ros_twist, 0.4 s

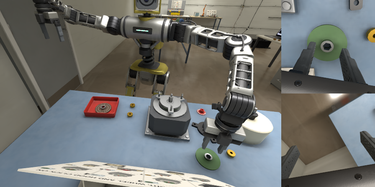R 350 -420 332, 0 0 -100, 7 100 0, 110. L 511 445 59, 0 -1 -100, -5 100 -1, 44. Base. Camera 875 290 498, -77 -29 -57, -37 93 2

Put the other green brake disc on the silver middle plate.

right_twist: {linear: {x: 0.000, y: 0.000, z: 0.000}, angular: {x: 0.00, y: 0.00, z: 0.00}}
right_gripper: {position: 0.110}
left_twist: {linear: {x: 0.025, y: 0.002, z: -0.074}, angular: {x: 0.00, y: 0.00, z: 0.00}}
left_gripper: {position: 0.044}
cmd_vel: {linear: {x: 0.000, y: 0.000}, angular: {z: 0.000}}
